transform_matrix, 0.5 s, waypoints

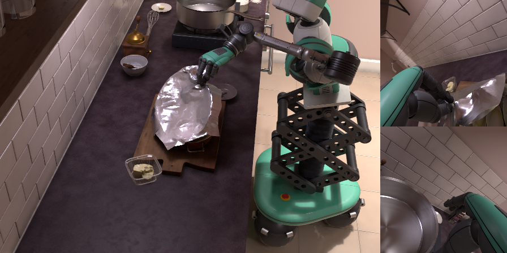R 458 -220 285, 35 -6 -94, 92 -16 35, 96, tips 15 -12 123, 21 106 124, 4 106 125, -13 107 122, -28 104 102. L 471 499 196, 29 31 -90, -62 -66 -43, 0, tips 14 -37 125, 24 -48 125, 6 -48 125, -10 -43 56, -22 -41 51. Camera 314 1981 1176, 10 -78 -62, -99 -15 3
right matrix: 0.169 0.922 0.347 0.458 0.986 -0.160 -0.056 -0.220 0.003 0.352 -0.936 0.285; gripper: 0.096; thumb: 0.015 -0.012 0.123; index: 0.021 0.106 0.124; middle: 0.004 0.106 0.125; ring: -0.013 0.107 0.122; little: -0.028 0.104 0.102
left matrix: 0.732 -0.616 0.292 0.471 -0.682 -0.663 0.310 0.499 0.002 -0.425 -0.905 0.196; gripper: 0.000; thumb: 0.014 -0.037 0.125; index: 0.024 -0.048 0.125; middle: 0.006 -0.048 0.125; ring: -0.010 -0.043 0.056; little: -0.022 -0.041 0.051

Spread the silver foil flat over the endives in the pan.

right matrix: 0.169 0.925 0.340 0.458 0.986 -0.158 -0.061 -0.220 -0.003 0.345 -0.939 0.285
left matrix: 0.734 -0.665 0.139 0.449 -0.680 -0.719 0.147 0.476 0.002 -0.203 -0.979 0.135; thumb: 0.017 -0.054 0.119; index: 0.021 -0.040 0.122; middle: 0.005 -0.041 0.122; ring: -0.011 -0.042 0.056; little: -0.021 -0.041 0.051
